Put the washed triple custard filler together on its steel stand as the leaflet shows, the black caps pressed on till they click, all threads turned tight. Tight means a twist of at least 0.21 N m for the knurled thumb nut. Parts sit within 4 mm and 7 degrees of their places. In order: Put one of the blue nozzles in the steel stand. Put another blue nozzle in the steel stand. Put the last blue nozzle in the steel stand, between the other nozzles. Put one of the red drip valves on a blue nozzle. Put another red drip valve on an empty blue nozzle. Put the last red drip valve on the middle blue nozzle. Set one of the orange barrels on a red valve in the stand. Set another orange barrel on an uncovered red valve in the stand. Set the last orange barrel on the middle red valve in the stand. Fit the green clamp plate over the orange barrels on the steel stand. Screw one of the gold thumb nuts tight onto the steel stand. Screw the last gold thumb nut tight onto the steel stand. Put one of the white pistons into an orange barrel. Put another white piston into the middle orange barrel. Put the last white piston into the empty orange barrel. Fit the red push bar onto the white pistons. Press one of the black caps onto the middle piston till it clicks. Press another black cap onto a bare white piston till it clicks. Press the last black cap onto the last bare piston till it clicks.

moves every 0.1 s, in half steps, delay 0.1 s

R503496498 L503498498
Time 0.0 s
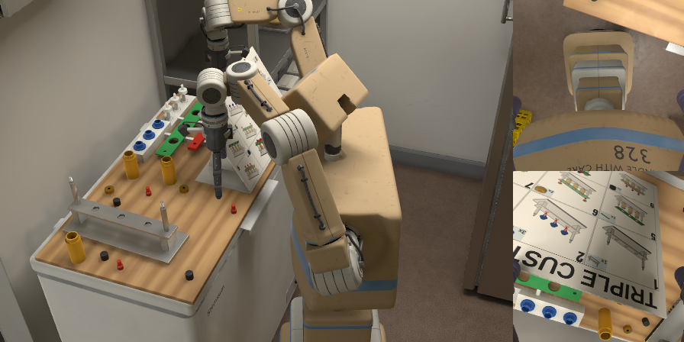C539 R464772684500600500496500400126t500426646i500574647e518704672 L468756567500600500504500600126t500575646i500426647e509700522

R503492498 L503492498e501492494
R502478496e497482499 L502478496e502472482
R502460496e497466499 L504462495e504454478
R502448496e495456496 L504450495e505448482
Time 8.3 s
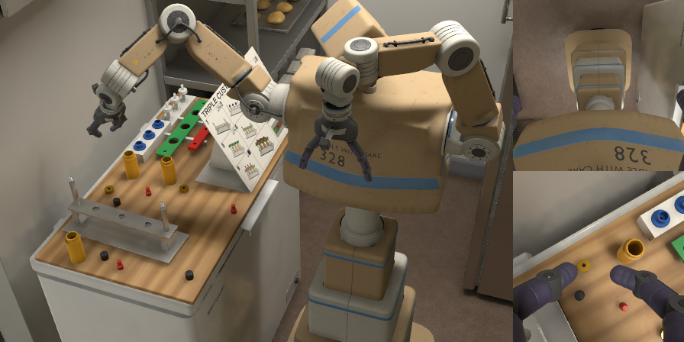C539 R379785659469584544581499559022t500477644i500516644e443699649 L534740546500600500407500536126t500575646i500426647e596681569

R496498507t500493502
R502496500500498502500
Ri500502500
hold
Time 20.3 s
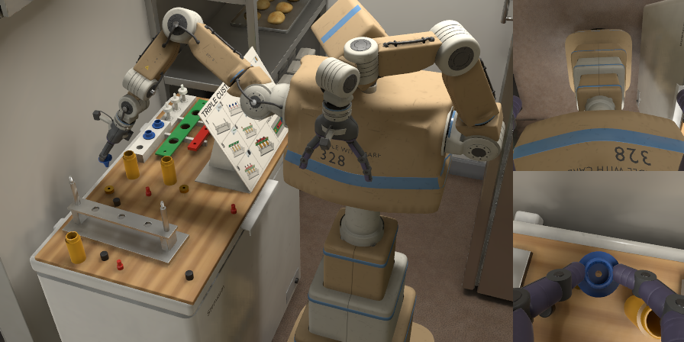C539 R372811660446584511520500598020t500482646i500518646e443710668 L534740545500600500407500536126t500575646i500426647e596681569

R514488395500472500500
R523490394498472502500
R528490398498474502500
R534490399498476500500
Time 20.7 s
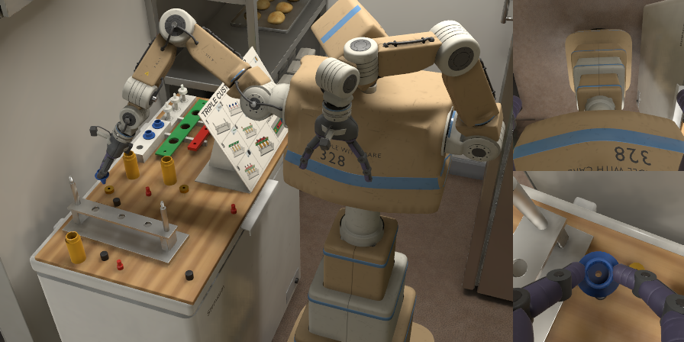C539 R375810637445583500500500600020t500482646i500518646e441709664 L534740545500600500407500536126t500575646i500426647e596681569

R536490408500478500500
R531492425500482500500
R523494450500486500500
R514496474
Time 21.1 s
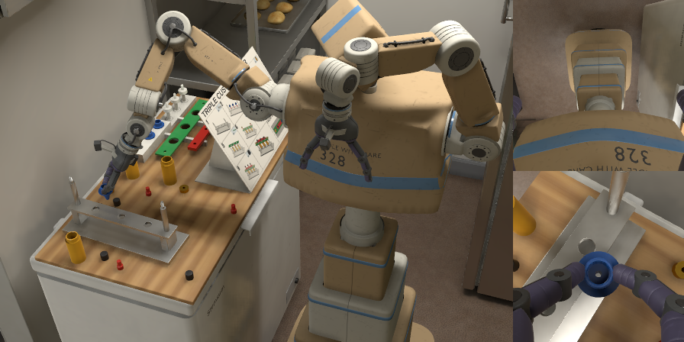C539 R381809621445583494487499599020t500482646i500518646e439710660 L534740545500600500407500536126t500575646i500426647e596681569

R506494493498498500500
hold
hold
R486500499
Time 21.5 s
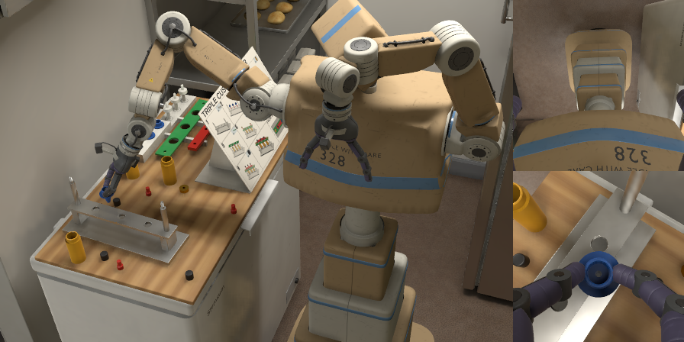C539 R381808620446584492486500599020t500482646i500518646e439710660 L534740546500600500407500536126t500575646i500426647e596681569

R468506497
R456510497
R456512497
R471514500
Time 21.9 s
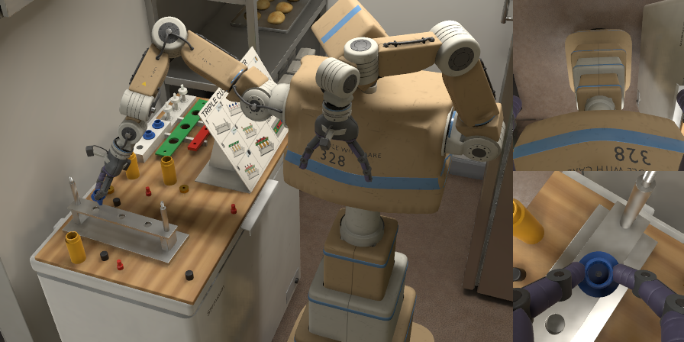C539 R373811619446584492486500599020t500482646i500518646e435714658 L534740545500600500407500536126t500575646i500426647e596681569

R487520501
R500524502
R504530501
R504534501
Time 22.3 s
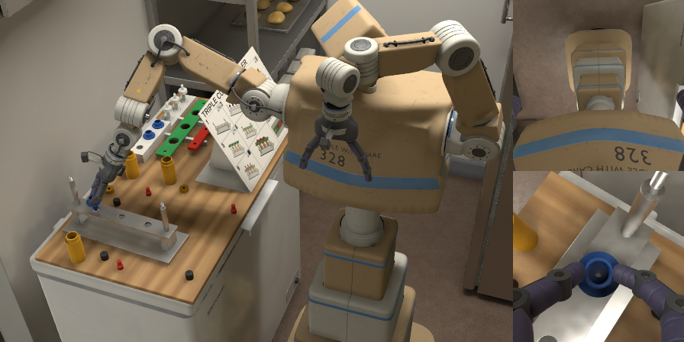C539 R371817619446584492486500599020t500482646i500518646e433719658 L534740545500600500407500536126t500575646i500426647e597681569

R502530500
R502518500
hold
hold
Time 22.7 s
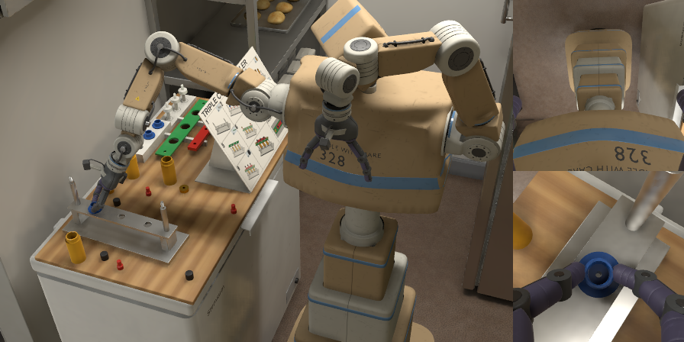C539 R371821619446584492486500599020t500482646i500518646e431722657 L534740545500600500407500536126t500575646i500426647e596681569

hold
Rt500508497i500489496
Rt500503499i500496499
Rt500499500i500501500
Rt500497500i500503500
Rt500495500i500505500
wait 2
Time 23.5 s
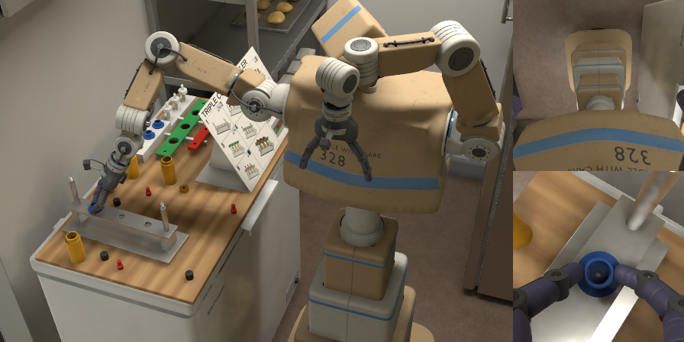C539 R371821619446584492486500599027t500478646i500521646e431722657 L534740545500600500407500536126t500575646i500426647e596681569

Ri500503501
hold
Rt500499500
hold
Rt500499500
Rt500499500
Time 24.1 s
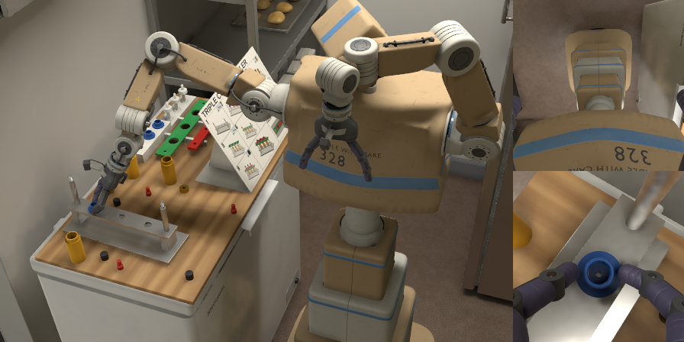C539 R371822619446584492486500599033t500475646i500524647e431722657 L534740545500600500407500536126t500575646i500426647e596681569

R503494503t500496500i500504500
R503478503
R503460503
R502450509500502500500
R501452523500506498500e518474512
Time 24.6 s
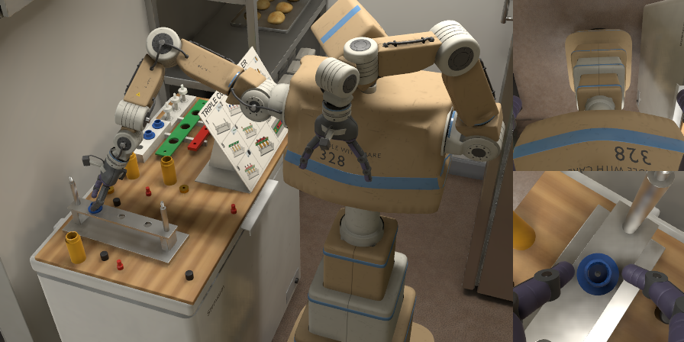C539 R371816620446584493487500599040t500471646i500528647e433718658 L534740545500600500407500536126t500575646i500426647e596681569

R499466553499514496500
R497484581499522494500
R497498600500528492500
R500504604502530492500
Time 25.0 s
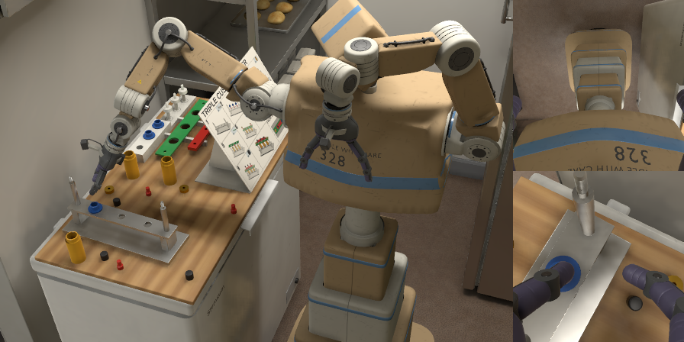C539 R370812635449586500501501600040t500471646i500528647e437713662 L534740546500600500407500536126t500575646i500426647e596681569

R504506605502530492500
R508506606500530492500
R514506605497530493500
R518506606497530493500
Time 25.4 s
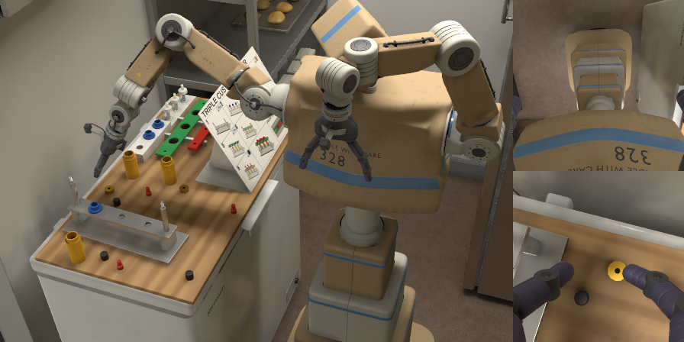C539 R371814657455589510522501598040t500471646i500528647e440712665 L534740545500600500407500536126t500575646i500426647e596681569

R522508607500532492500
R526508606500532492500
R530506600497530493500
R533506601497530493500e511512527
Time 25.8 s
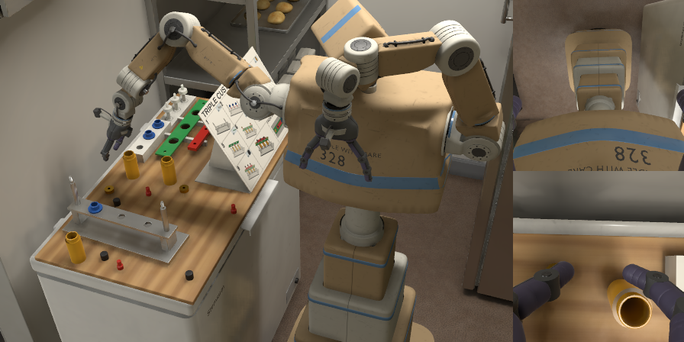C539 R376817679463591517543501590040t500471646i500528647e443712669 L534740545500600500407500536126t500575646i500426647e596681569

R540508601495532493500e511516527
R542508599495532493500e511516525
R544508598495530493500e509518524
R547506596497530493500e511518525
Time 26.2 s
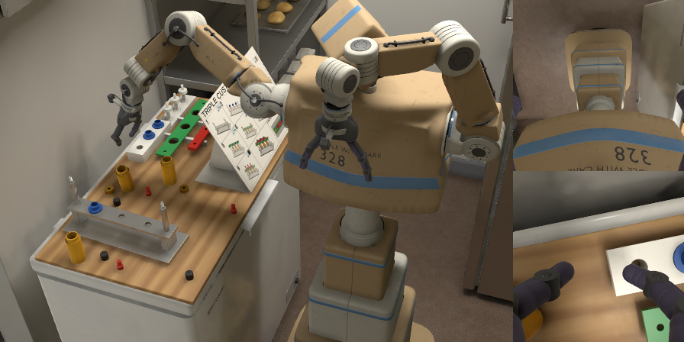C539 R385819700472594521563501578040t500471646i500528647e446715675 L534740545500600500407500536126t500575646i500426647e596681569

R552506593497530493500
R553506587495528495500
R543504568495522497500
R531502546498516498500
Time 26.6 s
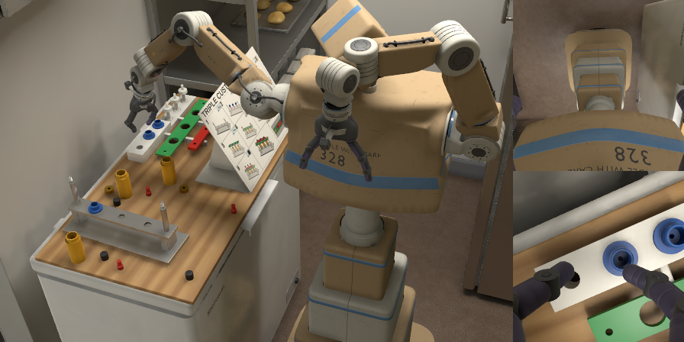C539 R394821717480595522576501564040t500471646i500528647e449718681 L534740546500600500407500536126t500575646i500426647e596681569

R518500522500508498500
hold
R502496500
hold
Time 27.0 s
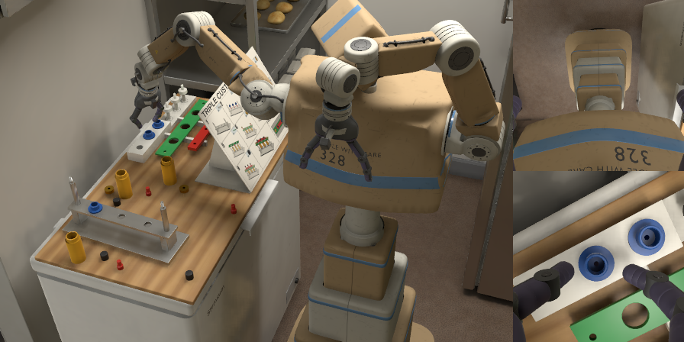C539 R396821720481595523579500562040t500471646i500528647e450719681 L534740546500600500407500536126t500575646i500426647e596681569

R502500500
R502514498
R502528498
R500538498
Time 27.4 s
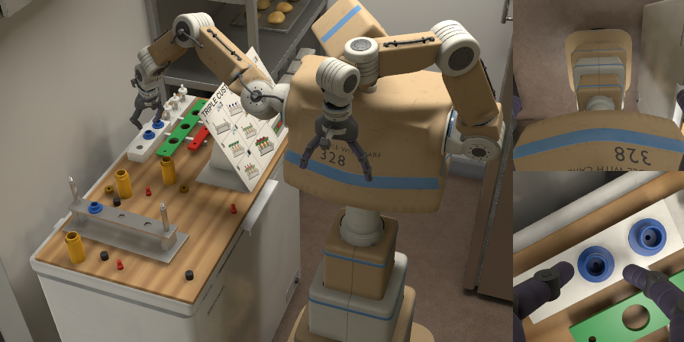C539 R396825720482595523579500562040t500471646i500528647e449721682 L534740546500600500407500536126t500575646i500426647e596681569

R500538498
R502532498
R502524500
R502512500
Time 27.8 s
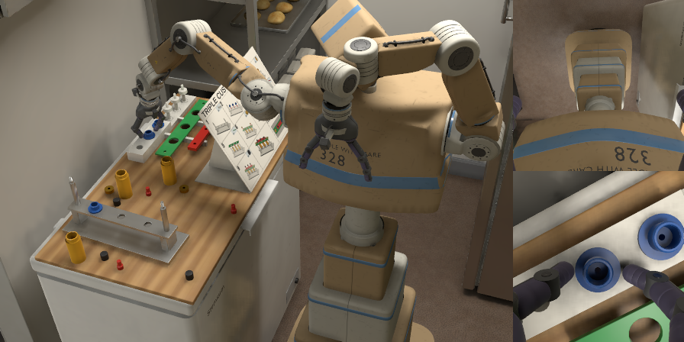C539 R396832720482595523579500562040t500471646i500528647e447727682 L534740546500600500407500536126t500575646i500426647e596681569

hold
hold
hold
R503494497t500504501i500496501
R503488497
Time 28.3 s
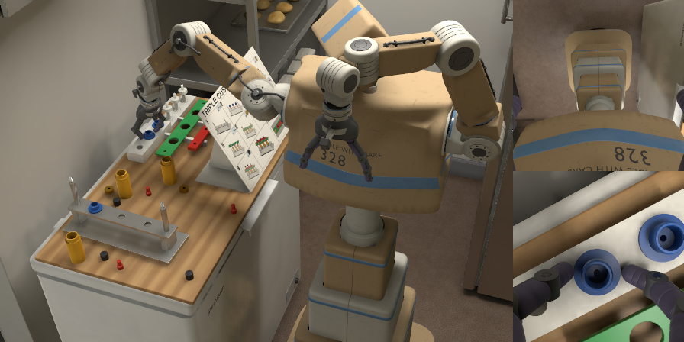C539 R396832720482595524579500562039t500472646i500528646e447727682 L534740546500600500407500536126t500575646i500426647e596681569

Rt500505500i500495500
R504492501t500506500i500494500
Rt500506500i500494500
Rt500505500i500495500
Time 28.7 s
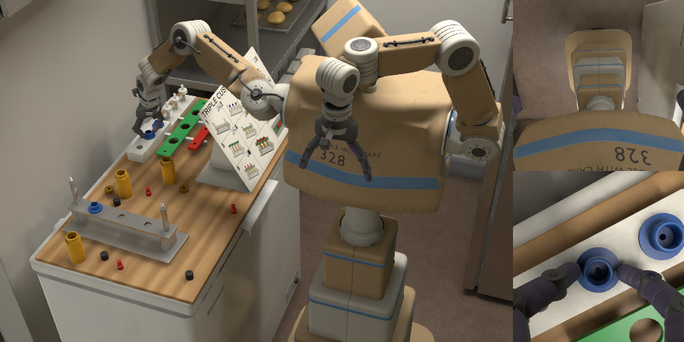C539 R396831720482595523579500562026t500479646i500521647e447726682 L534740546500600500407500536126t500575646i500426647e596681569

Ri500499500
Rt500505498i500493497
Rt500508497i500487495
Rt500511495i500482493
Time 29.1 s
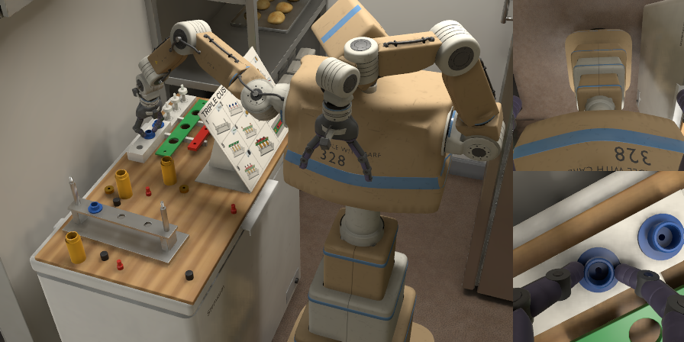C539 R396831720482595523579500562022t500481646i500520646e447726682 L534740546500600500407500536126t500575646i500426647e596681569

Rt500510496
Rt500510496
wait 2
R502478500
R502458500
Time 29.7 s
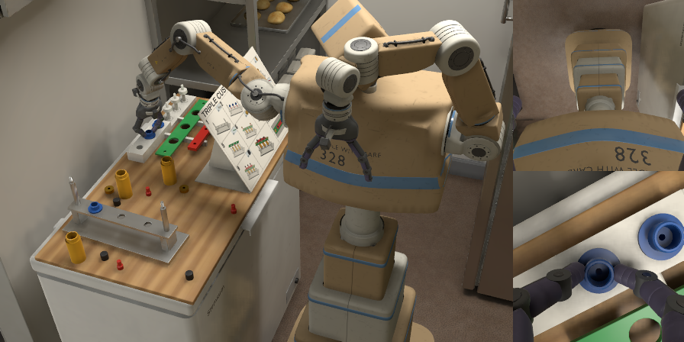C539 R396831720482595523579500562021t500482646i500519646e447725682 L534740546500600500407500536126t500575646i500426647e596681569

R504434499
R503418495
R502412482500498500500
R498418463498496500500e517448479
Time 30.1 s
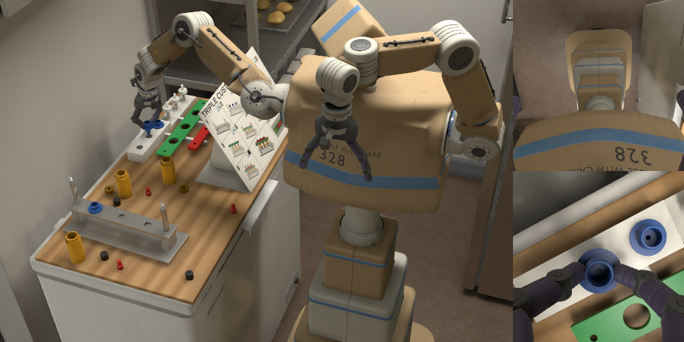C539 R396817719481595524579500562021t500482646i500519646e451714679 L534740546500600500407500536126t500575646i500426647e596681569

R493438437498492498500e511456476
R489456416500488500500
R489474399500486500500
R490486394498486500500
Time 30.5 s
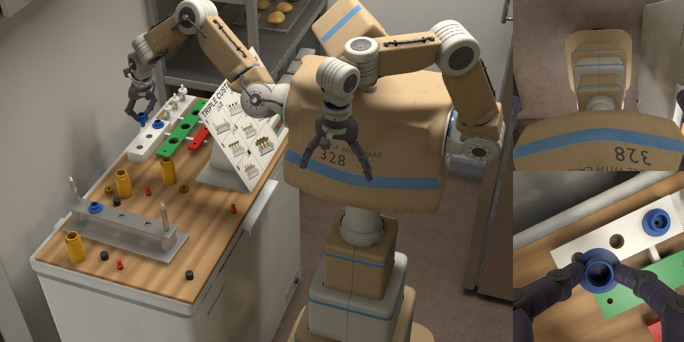C539 R394805705480595523574500567021t500482646i500519646e453704673 L534740546500600500407500536126t500575646i500426647e596681569

R493492392498486500500
R495492392498486500500
R498492393498486500500
R501494392498484500500
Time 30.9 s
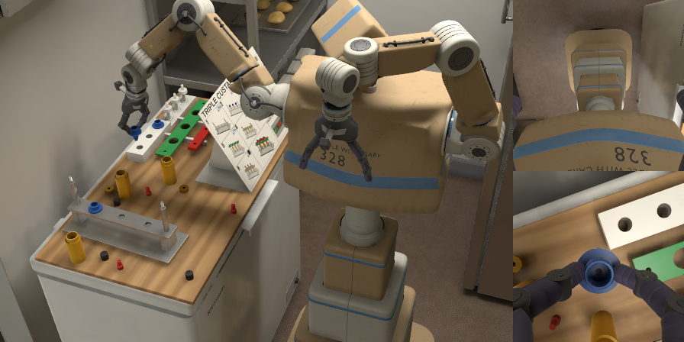C539 R392804682478595520567500574021t500482646i500519646e451700666 L534740545500600500407500536126t500575646i500426647e596681569

R504494395500484500500
R507492393500486500500
R509492391498486500500
R511492392498486500500
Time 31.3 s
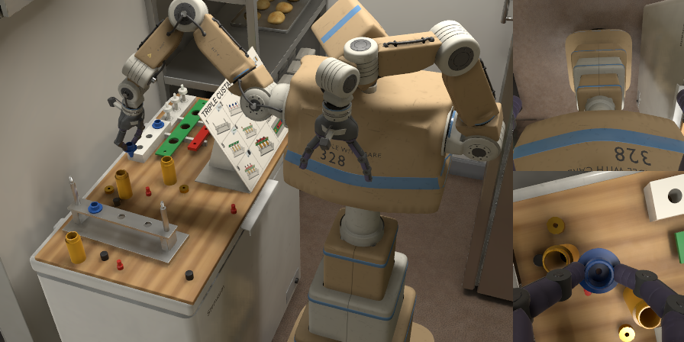C539 R392803660476595518559499581021t500482646i500519646e449697659 L534740545500600500407500536126t500575646i500426647e596681569

R514494395498486500500
R516494395498486500500e476508470
R519494394498486500500e473516476
R521492394498486500500e473514464
